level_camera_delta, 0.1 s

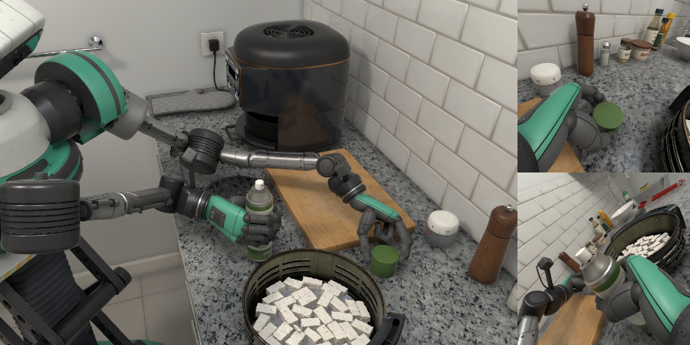R 30 563 684, 90 24 36, 37 -2 -93, 9, tips 15 34 120, 20 58 122, 4 56 121, -12 59 119, -27 74 109. L 250 645 638, -3 72 -69, -99 6 12, 47, tips 15 -17 124, 24 -79 125, 5 -78 125, -10 -43 55, -22 -42 51. Camera 673, -1 56 83, 100 1 0

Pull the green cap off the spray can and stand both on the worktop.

R500501500500500500491t504530487i500488496m500500500r501496499l501497500 L500500500500500500486t502475494i499513498m500513497r500500500l501500500
